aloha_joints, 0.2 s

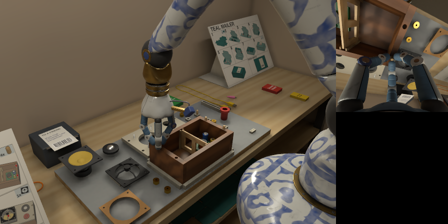R joints -22 32 -11 111 13 39 -78, 478 107 114, -2 3 -100, 17 98 3, 13, tips 0 -14 146, 13 7 146, -12 7 146. Torso joints 592. Base. Camera -30 545 584, 64 -60 -49, -68 -73 0
[-0.384, 0.561, -0.191, 1.932, 0.223, 0.683, -1.354, 0.09, 0.000, -0.014, 0.146, 0.013, 0.007, 0.146, -0.012, 0.007, 0.146, 0.592, 0.000, 0.000, 0.000]

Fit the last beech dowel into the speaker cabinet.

[-0.385, 0.544, -0.195, 1.931, 0.217, 0.700, -1.350, 0.09, 0.000, -0.015, 0.146, 0.013, 0.007, 0.146, -0.012, 0.007, 0.146, 0.592, 0.000, 0.000, 0.000]
